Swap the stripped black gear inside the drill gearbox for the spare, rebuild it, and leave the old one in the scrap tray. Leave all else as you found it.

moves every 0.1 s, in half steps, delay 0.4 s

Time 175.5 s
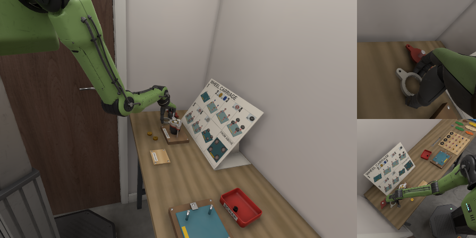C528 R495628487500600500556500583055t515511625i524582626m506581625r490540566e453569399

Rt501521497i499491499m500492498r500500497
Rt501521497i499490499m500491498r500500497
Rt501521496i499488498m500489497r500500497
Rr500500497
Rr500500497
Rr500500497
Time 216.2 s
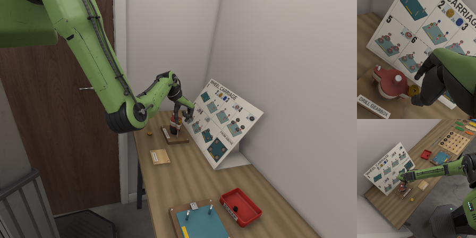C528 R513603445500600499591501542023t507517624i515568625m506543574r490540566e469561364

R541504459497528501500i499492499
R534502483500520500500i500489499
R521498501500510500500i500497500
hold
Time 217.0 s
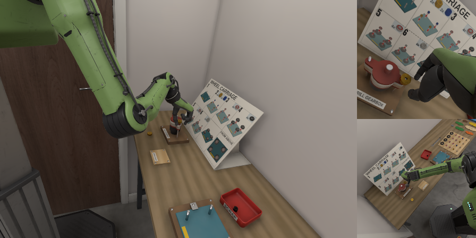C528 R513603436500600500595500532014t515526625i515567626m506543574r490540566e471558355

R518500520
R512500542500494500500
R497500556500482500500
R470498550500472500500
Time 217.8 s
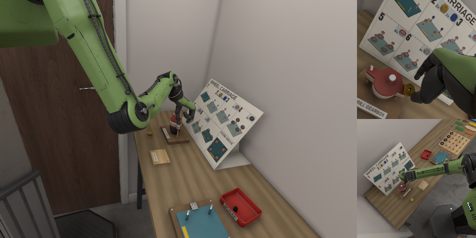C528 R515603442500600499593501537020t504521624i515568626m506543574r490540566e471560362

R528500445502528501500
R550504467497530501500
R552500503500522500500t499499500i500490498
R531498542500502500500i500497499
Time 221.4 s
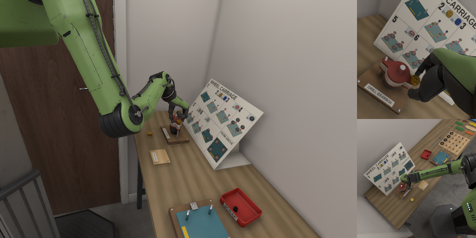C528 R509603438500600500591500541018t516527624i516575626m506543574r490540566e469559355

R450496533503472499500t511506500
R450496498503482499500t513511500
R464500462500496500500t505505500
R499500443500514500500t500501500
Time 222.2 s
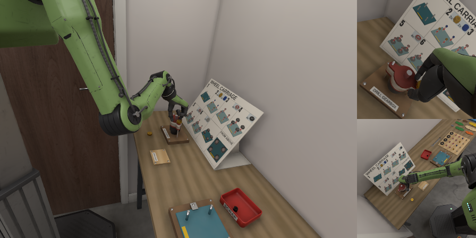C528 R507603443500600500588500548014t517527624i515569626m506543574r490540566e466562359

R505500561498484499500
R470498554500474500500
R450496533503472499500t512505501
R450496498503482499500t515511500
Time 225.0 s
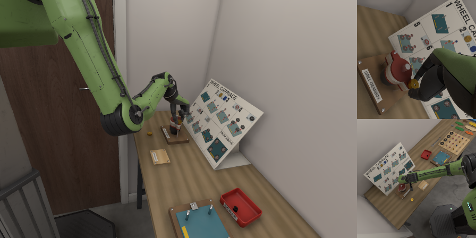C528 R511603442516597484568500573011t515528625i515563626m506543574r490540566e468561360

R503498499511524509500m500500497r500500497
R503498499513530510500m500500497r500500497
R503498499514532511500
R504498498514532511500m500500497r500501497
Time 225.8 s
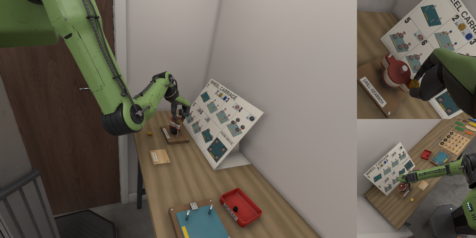C528 R511603442507599491581500558008t513530624i515563625m507544567r490540559e468561360

R500500496516522505500
R500498496510514503500
R501500498
Rt509523492i503481493r500501500
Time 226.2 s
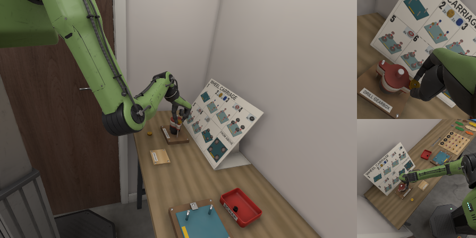C528 R511603442500600501592500540008t512530624i515562625m507544563r490542556e469560359

hold
Rt507517495i502486495
Rt502506499i501495499
Rt499499500i500501500r500499500
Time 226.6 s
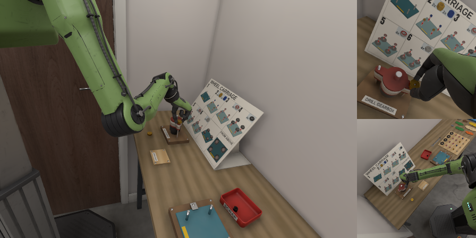C528 R511603441497600508595500530009t512530624i515562625m507545563r490542556e469560358

Rt499498500i500502500
Rt500497500i500503500
Rt500496500i500504500
Rt502495500i500506500m500499505r500499504
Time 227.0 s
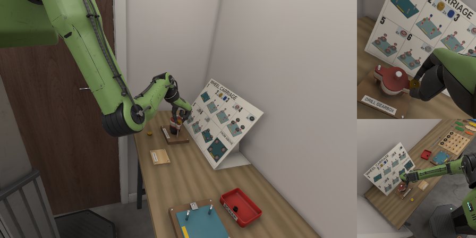C528 R511603441497600508595500531010t513529625i515563625m507545563r490543556e469560358

Ri500504500m500498507r500499505
Rt502498500m500499507r500499505
Rm500500506r500499506
R500496500t501500500
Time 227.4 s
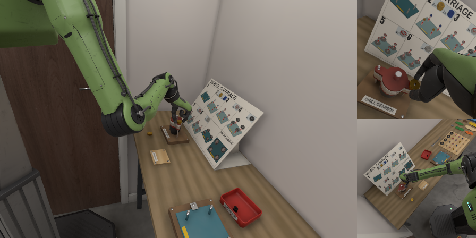C528 R511603441497600508595500530016t512525625i515567625m507545563r490542556e469560358

R498482499500504500500
R496468500500506500500m499500502r500500502
R482466503500498500500r500500501
R465474505498488499500
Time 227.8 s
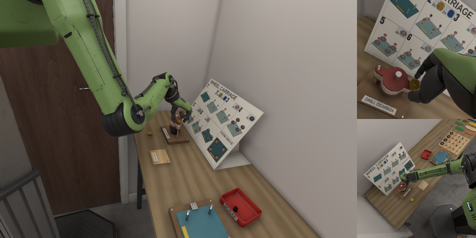C528 R511603441497600508595500530020t514522625i515571625m507543572r490540564e469560358

R450486505497478498500
R445494507495470497500
R442500507495466497500
R444500508495466497500
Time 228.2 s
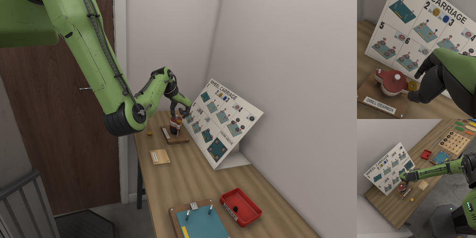C528 R509598442498600508595500530020t515522625i516571625m506543574r490540566e470560358

R444504508493466496500
R444506508495466497500
R440516506497466498500
R439526505498468499500
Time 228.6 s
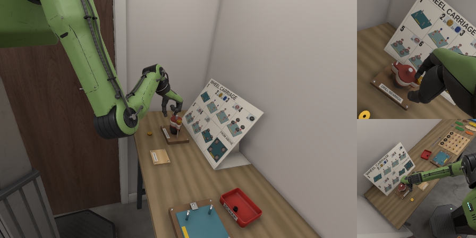C528 R498596442498600504587500549020t515522625i516571625m506543574r490540566e465562356

R448542506498472499500
R460556504500478500500
R475568503500484500500
R487570502500490500500
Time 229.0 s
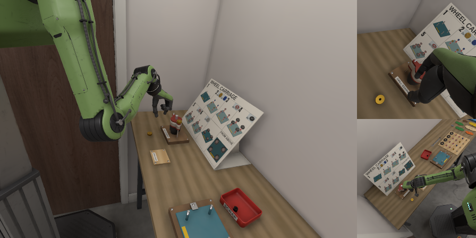C528 R487598443500600500572500569020t515522625i516571625m506543574r490540566e456565355

R495558501500494500500
R497542501500496500500
R498522499
R500508500
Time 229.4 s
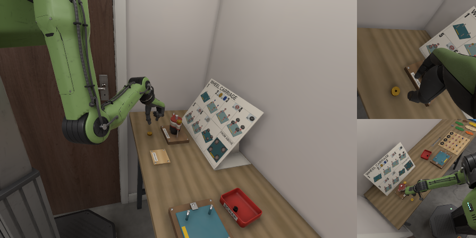C528 R480610444500600500561500579020t515522625i516571625m506543574r490540566e446567353

hold
hold
hold
hold
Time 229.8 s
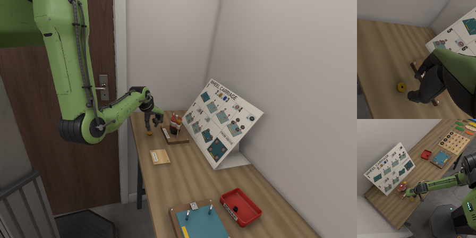C528 R479618444500600500559500580020t515522625i516571625m506543574r490540566e444567354

R491514507500496500500
R484528511500492500500
R482538510500492500500
R489538507500494500500
R493534503
R497526501500498500500
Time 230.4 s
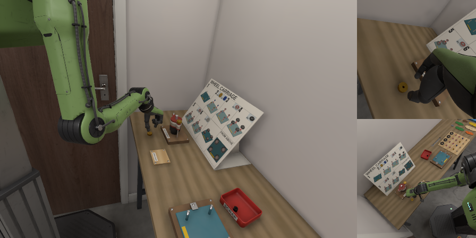C528 R478619445500600500558500581020t515522625i516571625m506543574r490540566e443567354

R500514500
R500504500
hold
hold
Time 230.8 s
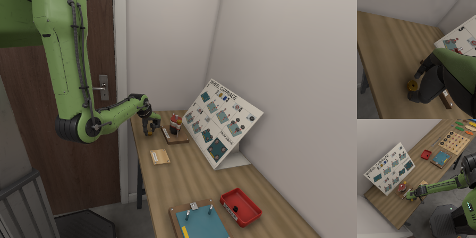C528 R476627446500600500555500584020t515522625i516571625m506543574r490540566e440568356

Rt500506500i499496500
hold
Rt501506500i500495500
Rt500505500i500495500
Rt500505500i500495500
Rt500501500i500499500
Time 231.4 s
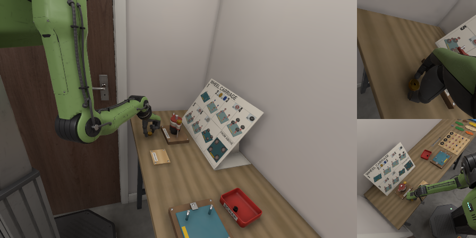C528 R476628446500600500555500584018t515523625i515570625m506543574r490540566e440569357

Rt501504498i501495498m500501499
Rt501509497i501491497m500500497r500500497
Rt501512497i501488497
Ri501490497m500500497r500500497
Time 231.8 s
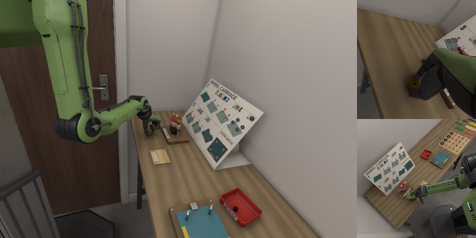C528 R476628446500600500555500584010t515529625i515566626m506543574r490540566e440569357

R500490500t501511497i502490497m500500497r500500497
R500474500500502500500m500500497
R500452500m500500497r500500497
R499434502500504500500
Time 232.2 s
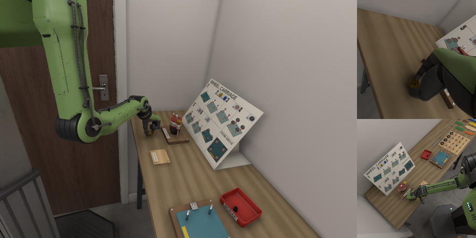C528 R476628446500600500555500584009t515530624i515564625m506543572r490540563e440569357

R499422502500506500500m500500497r500501497
R501418503500506500500
R510420506500508500500m500500497r500501498
R521424512500512500500
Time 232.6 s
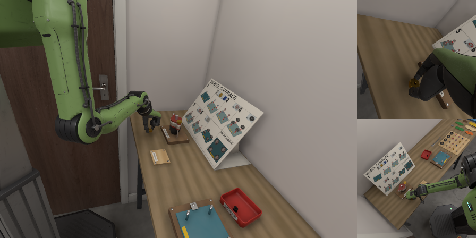C528 R477621446500600500556500583009t515530624i516564625m506544568r490540560e440568356

R536436522500516500500m500501498r500501499
R554454530500520500500
R565474536500522500500
R570488539500520500500
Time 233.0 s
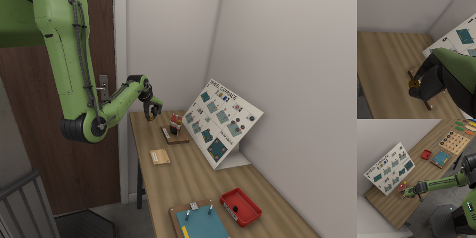C528 R478605447500600500560500580009t515531624i516564625m506544565r490541557e444568356

R570498539500518500500
R571500538500518500500
R562502532500514500500
R547504523501510498500
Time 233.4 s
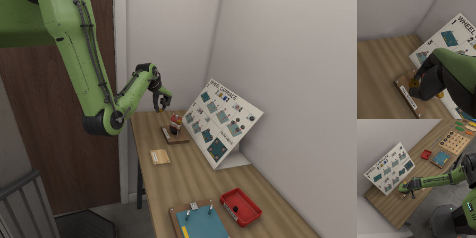C528 R489597453500600500571500571009t515531624i516564625m506545563r490542557e453567365

R528506512
R512502503
hold
R500498500500500500500
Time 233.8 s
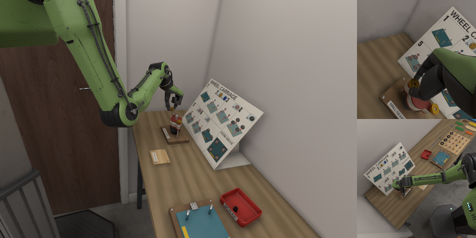C528 R502597461499600500578501563009t515531624i516564625m506545563r490542557e461566375

hold
R499502502
R498506499
R498508499
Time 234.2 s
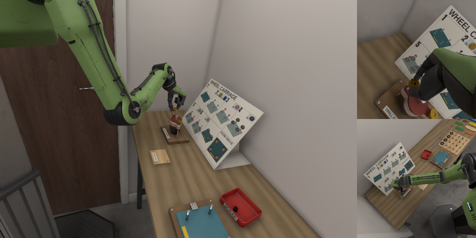C528 R504598462500600500579500562009t515531624i516564625m506545563r490542557e463565377

R498510499500498500500
R498512499
R498512499
R500510500500498500500
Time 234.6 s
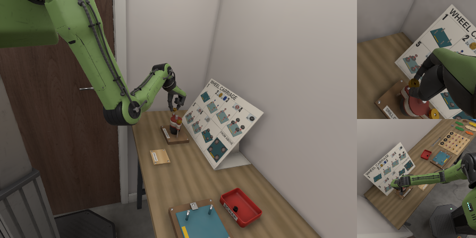C528 R504598462500600500579500562009t515531624i516564625m506545563r490542557e463565377

R500510500
R498508499t500505499i500495499
Rt500501500i500500501
R500502500t500498500i500501500
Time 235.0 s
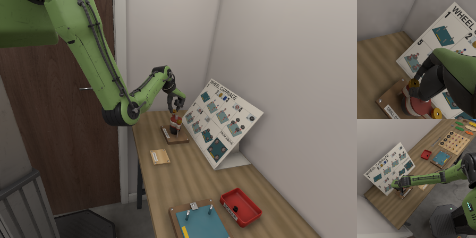C528 R504601462500600500578500562009t515531624i516564625m506545563r490542557e462565376

Rt500497500i500502500
Rt500498500
hold
Rt500498500i500500499m500499504r500499503
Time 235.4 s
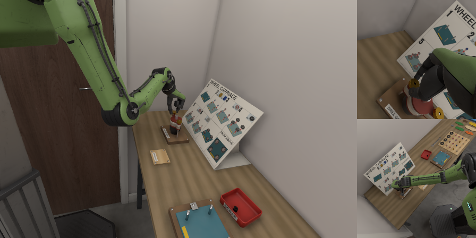C528 R504602462500600500578500563011t515530625i515566626m506544563r490542557e462565376

Rm500500506r500499505
Rm500500506r500499505
Ri499501501m500500503r500499506
Rm500500502
Rm500500502
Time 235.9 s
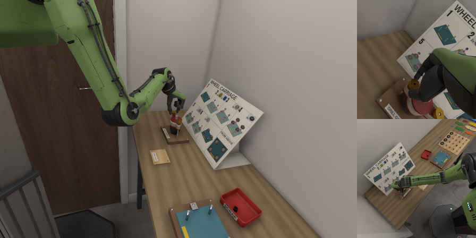C528 R504602462500600500578500563014t515527624i515567625m506544566r490542558e462565376

Ri500499500m500500502r500500501
R497500505500498500500m500500502r500500501
R491500515500494500500m500500502
R481500517500490500500m500500502
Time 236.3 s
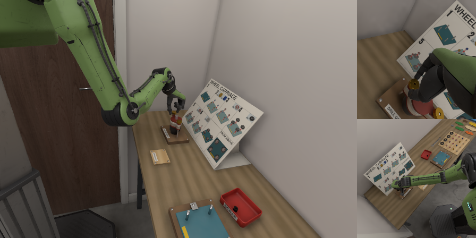C528 R504602462500600500578500563015t515526624i515569626m506544570r490540565e462565376

R469500509500488500500m500500502
R475500487500494500500
R499500460500508500500
R528500454500518500500
R553504466497524501500i499495499
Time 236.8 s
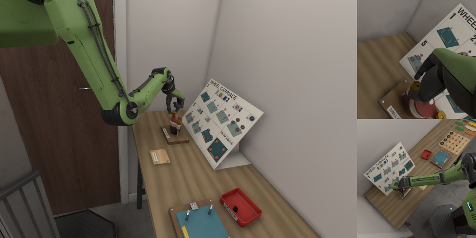C528 R502602464500600500575500566015t515526624i515568626m506543573r490540566e460566378

R555504493499518502500i499488498
R539498532500506500500
R508498553500492500500i500499500
R476498556500480500500i500501500
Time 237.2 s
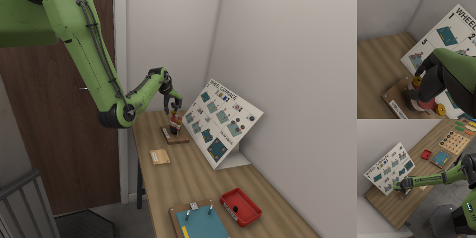C528 R501602460500600501577499564020t515526624i516578627m506543574r490540566e461566373

R452498534501478498500t506504500
R444496504503484499500t513510500
R461500472t509512499
R490500447500508500500t502503499
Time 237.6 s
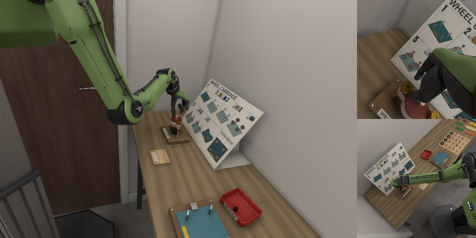C528 R509603462500600499580501560018t509522624i515567625m506543574r490540566e464564379

R523500446500518500500t499499500
R550502462499524502500
R556504489497520501500i499489499
R545498527500508500500t499499500i500493499
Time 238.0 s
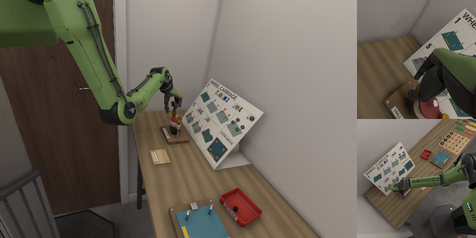C528 R499602464500600500573500568014t517527624i515568625m506543574r490540566e459566378

R513498552500494500500i500498500
R477498558500482500500i500501500
R454498538501478498500i500501500
R444498508503482499500t513508501
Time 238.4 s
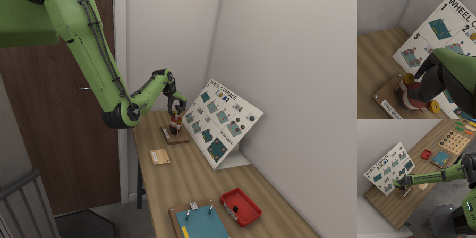C528 R507603458500600500581500558015t516526624i515569625m506543574r490540566e464564373

R458498477t511512500
R484500449500506500500t503504500
R519500444500518500500t499500500
R546502458500524500500
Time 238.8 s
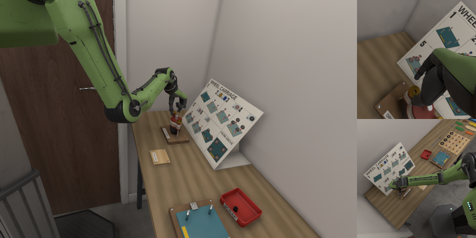C528 R505603466500600500576501565024t508516624i515568625m506543574r490540566e461565381

R555504486497520501500i499490499
R544500524i500493499
R516498551500496500500i500498500
R483500560500482500500
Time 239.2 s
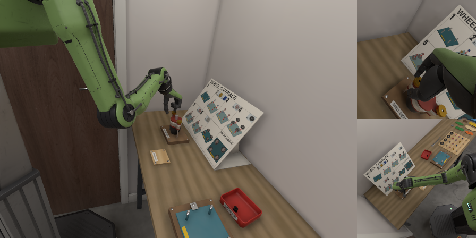C528 R501602460500600501576499565018t517527625i516577626m506543574r490540566e460566373

R457498542501478498500i500501500
R443496513503480499500t513507500
R455498482t512512499
R480502451500504500500t503504499
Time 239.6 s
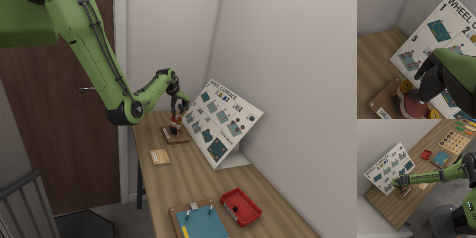C528 R509603462500600500581501559017t512524625i515567625m506543574r490540566e464564378

R515500444500516500500t499500500
R544500457500524500500
R555504482497522501500i499490499
R547500519i500490499
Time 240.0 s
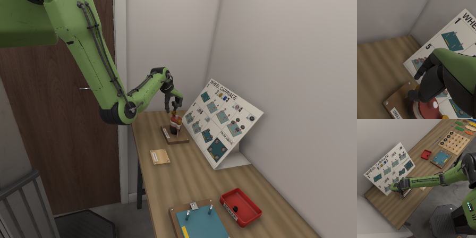C528 R500602465500600500573500569015t516526624i515568625m506543574r490540566e459566378

R521498547500498500500t499500500i500498500
R487498560500484500500
R460498544500478500500
R443498517503480499500t512506500
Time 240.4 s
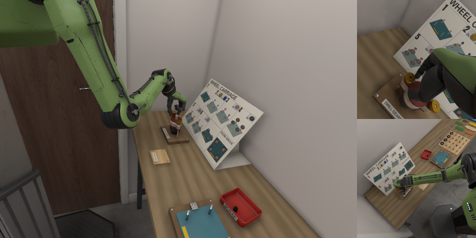C528 R506603457500600500581500559015t516526624i515569626m506543574r490540566e463565373

R453498486t514512500
R476500455500502500500t505506500
R509500445500514500500t500501500
R541500455500522500500t498499500
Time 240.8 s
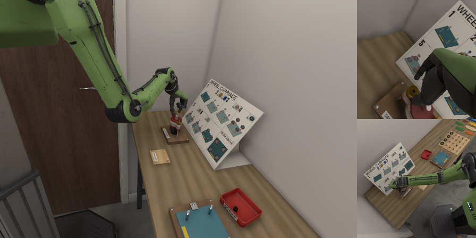C528 R505603465500600499576501565024t505516624i515567626m506543574r490540566e462565381

R556504477497522501500
R551502512499514502500i499490498
R525498543500500500500t499499500i500498499
R490500559500486500500
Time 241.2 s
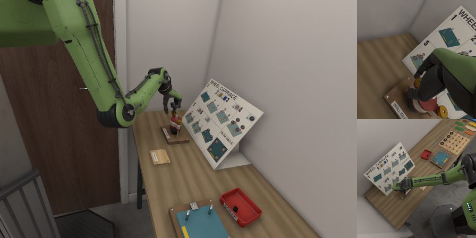C528 R500602461500600501575499566017t517527624i517574627m506543574r490540566e460566374

R462498547500478500500
R446496521503478499500t511506500
R452498490t514512500
R473502456500500500500t505506499
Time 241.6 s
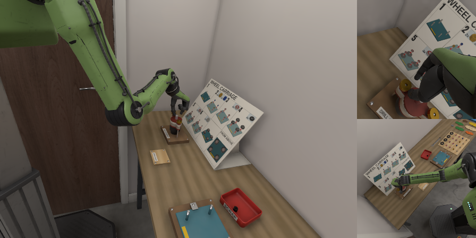C528 R509603461500600500581500558015t514525624i515567625m506543574r490540566e464564377

R506500443500514500500t500501500
R537500450500522500500t498499500
R553504473497522501500
R551502507499516502500i499490499
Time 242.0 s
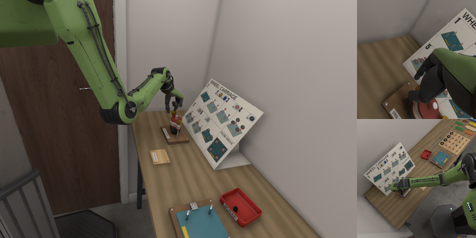C528 R500603465500600500573500568015t516525624i515567625m506543574r490540566e459566379

R531498542500502500500
R496498561500486500500t499500500i500499500
R466498549498478499500i500501500
R445498526500478500500t509505500
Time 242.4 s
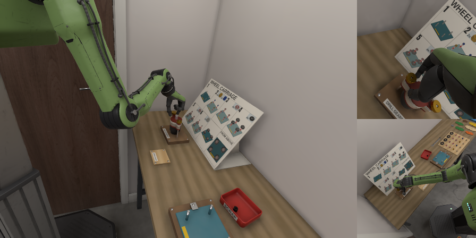C528 R505603457500600500580500560015t516526624i515570625m506543574r490540566e463565372

R449498495503486499500t515511500
R468500460500500500500t507508499
R502500443500512500500t501501500
R535500449500522500500t498499500
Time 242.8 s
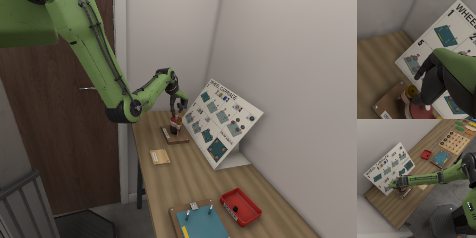C528 R506603465500600499577501564024t504517624i515567625m506543574r490540566e462565381

R552504471497522501500i499494499
R554502504500516500500i499489499
R534498537500504500500i500496500
R502500559500490500500i500499500
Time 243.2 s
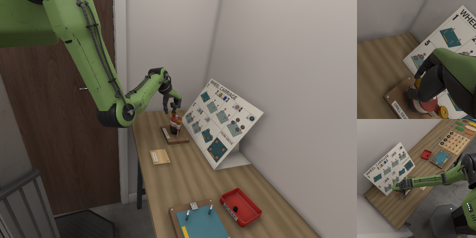C528 R499602461500600501575499566016t518527624i516573626m506543574r490540566e459566374

R469500552500480500500
R448498529503478499500i500501500
R448496497503484499500t514511501
R465500465500496500500t508510500
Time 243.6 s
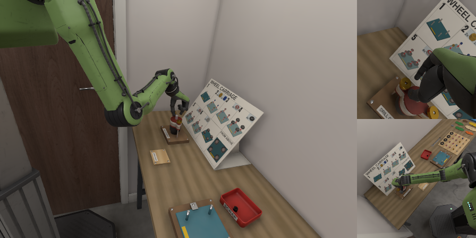C528 R509603460500600500581500558014t515526624i515567625m506543574r490540566e464564377

R495500446500510500500t501502500
R530500446500520500500
R546504462497522501500t498498500i499496499
R544502482497518501500i499489498
